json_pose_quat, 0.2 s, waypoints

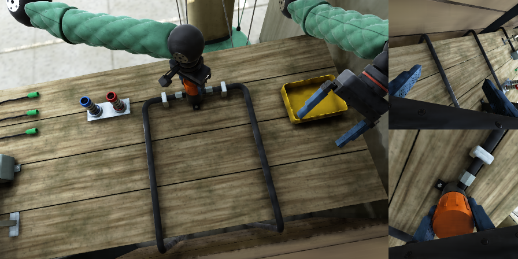R 590 -217 86, 0 0 -100, -73 -68 0, 53. L 845 43 239, 35 -68 -64, -61 -69 39, 110. Camera 980 -245 809, -32 0 -95, 20 98 -6
{"right": {"position": [0.590, -0.217, 0.086], "rotation": [0.002, -0.917, 0.398, 0.000], "gripper": 0.053}, "left": {"position": [0.845, 0.043, 0.239], "rotation": [0.306, 0.871, -0.251, 0.291], "gripper": 0.110}}

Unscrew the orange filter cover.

{"right": {"position": [0.590, -0.216, 0.086], "rotation": [0.002, -0.946, 0.323, 0.001], "gripper": 0.041}, "left": {"rotation": [0.307, 0.871, -0.251, 0.292]}}
